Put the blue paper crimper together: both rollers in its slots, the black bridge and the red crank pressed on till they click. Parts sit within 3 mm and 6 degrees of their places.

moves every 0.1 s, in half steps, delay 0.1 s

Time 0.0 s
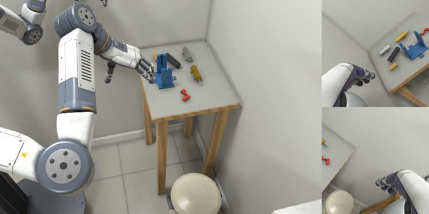C549 R477639397500600500598500519096t515488623i521606624m504606625r487607622l472604602e457620315 L430646511500600500402500481096t515512623i521394624m504394625r487393622l472396602e364666496

hold
B500500496
B500500486
B500500473
B500500460
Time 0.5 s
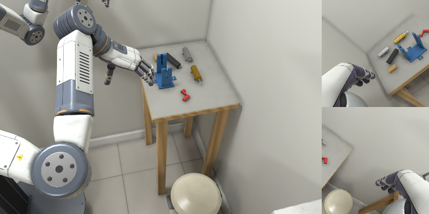C549 R477639394500600500599500517096t515488623i521606624m504606625r487607622l472604602e455620313 L433646509500600500401500484096t515512623i521394624m504394625r487393622l472396602e366666496

B500500448
B500500438
B500500431
B500500428
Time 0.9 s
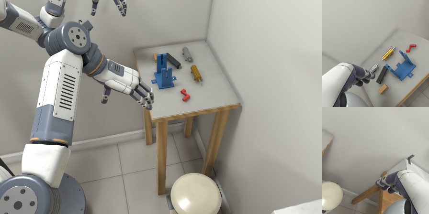C549 R477639372500600500600500500096t515488623i521606624m504606625r487607622l472604602e443620297 L453646493500600500400500500096t515512623i521394624m504394625r487393622l472396602e383666492

B500500427
B500500428
B500500431
B500500439
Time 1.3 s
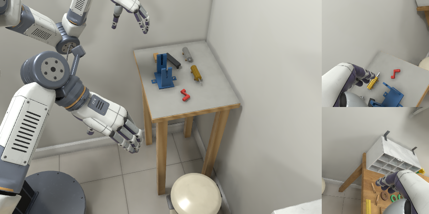C549 R472639344500600500598500478096t515488623i521606624m504606625r487607622l472604602e422620278 L474646467500600500403500522096t515512623i521394624m504394625r487393622l472396602e406666481

B500500447
B500500458
B500500471
B500500485
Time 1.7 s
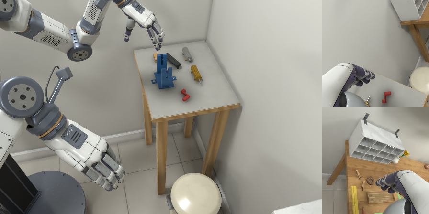C549 R464639325500600500593500464096t515488623i521606624m504606625r487607622l472604602e404620268 L485646447500600500407500536096t515512623i521394624m504394625r487393622l472396602e421666471

hold
hold
hold
hold
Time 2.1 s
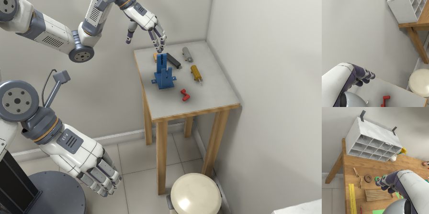C549 R463639324500600500593500462096t515488623i521606624m504606625r487607622l472604602e401620266 L486646445500600500407500538096t515512623i521394624m504394625r487393622l472396602e423666469

hold
L514512511500492500500t500495501i500505501m500506500r500506500l500504502e488496516
L531524527500482500500t500489501i500512501m500512500r500512500l500509505e478490534
L550538543500472500500t500487501i500514501m500512500r500512500e470480555
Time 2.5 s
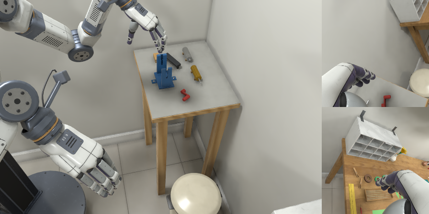C549 R463639324500600500593500462096t515488623i521606624m504606625r487607622l472604602e401620266 L489648447500600500405500533092t515507624i521401626m504400625r488399622l472400604e421665472

L562546552500466500500t500487500i500511500m500512500r500512500l501506503e469472561
L569552558500464500500t500488500i500511500m500512500r500512500l501508503e481478541
L571552560500462498500t500488500i500511500m500512500r500512500l501510502
L571554558500460498500t500487500i500511500m500512500r500512500l500510502
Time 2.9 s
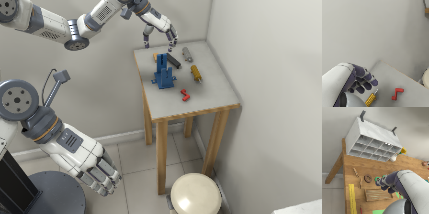C549 R463638324500600500593500462096t515488623i521606624m504606625r487607622l472604602e401620266 L500657457499600500401499512064t515493624i521414626m504413625r488413622l473409608e417661480

L573556559500462498500t500489500i500511500m500512500r500512500l500513500
L571562558500466498500t500491500i500505500m500505500r500505500l500511500
L571568560500470498500t500498500i500505500m500505500r500505500l500504500
L566574555500476498500t500498500l500503500
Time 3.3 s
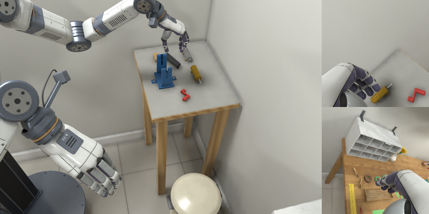C549 R463639324500600500593500462096t515488623i521606624m504606625r487607622l472604602e401620266 L515668469499600500401499487040t515480624i521425626m504425625r488425622l473424609e420661478

L564582553502484498500t500498499i500504499
L559586547502492498500t500498500i500501500
L556590545
L554590544500498498500
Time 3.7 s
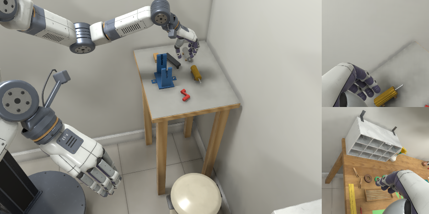C549 R463639324500600500593500462096t515488623i521606624m504606625r487607622l472604602e401620266 L527685479499600500403499478035t515478624i521428625m504428625r488427622l473426609e425661474

L554588542
L549580539
L540570531
L530550523
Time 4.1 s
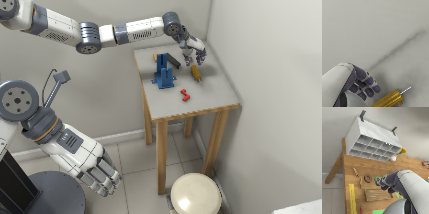C549 R463639324500600500593500462096t515488623i521606624m504606625r487607622l472604602e401620266 L537702488499600500403499477036t515478624i521428626m504428625r488427622l473426609e432658471

L520530512
L509514506
hold
hold
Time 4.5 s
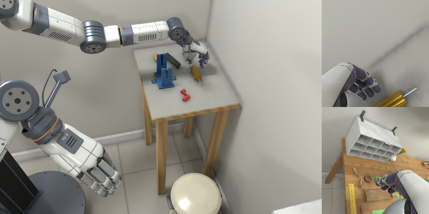C549 R463639324500600500593500462096t515488623i521606624m504606625r487607622l472604602e401620266 L541707490500600500403500477036t515478624i521428626m504428625r488427622l473426609e437656469

hold
L502514498
L502528498
L502534500
L502532500
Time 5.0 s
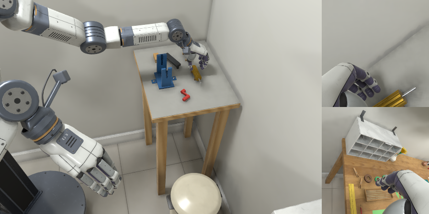C549 R463639324500600500593500462096t515488623i521606624m504606625r487607622l472604602e401620266 L541710490500600500403500477036t515478624i521428626m504428625r488427622l473426609e437656468

L500528500
L500524500
L500514500
L500506500
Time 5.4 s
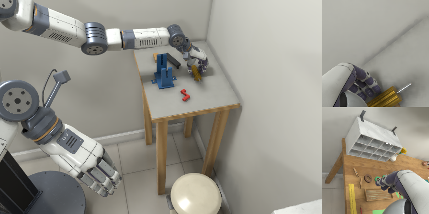C549 R463639324500600500593500462096t515488623i521606624m504606625r487607622l472604602e401620266 L541716490500600500403500477036t515478624i521428626m504428625r488427622l473426609e439656466

hold
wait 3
L500500502
hold
hold
